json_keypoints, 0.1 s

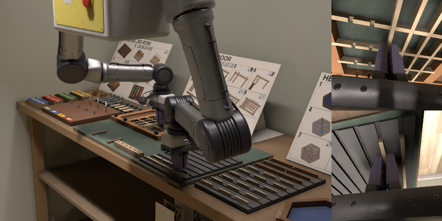R 186 -54 34, 1 0 -100, -100 0 -1, 5. L 399 322 44, 0 0 -100, 1 100 0, 4. Base. Camera -652 -1125 581, 57 78 -27, 80 -59 -1
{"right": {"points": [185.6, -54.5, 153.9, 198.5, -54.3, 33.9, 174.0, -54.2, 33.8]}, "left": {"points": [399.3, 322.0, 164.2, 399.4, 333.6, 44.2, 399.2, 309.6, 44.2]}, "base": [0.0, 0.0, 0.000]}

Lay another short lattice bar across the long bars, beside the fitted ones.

{"right": {"points": [186.0, -54.4, 154.0, 196.7, -54.2, 34.1, 176.7, -54.1, 34.0]}, "left": {"points": [395.9, 322.3, 162.2, 396.3, 332.0, 42.2, 396.2, 312.0, 42.2]}}
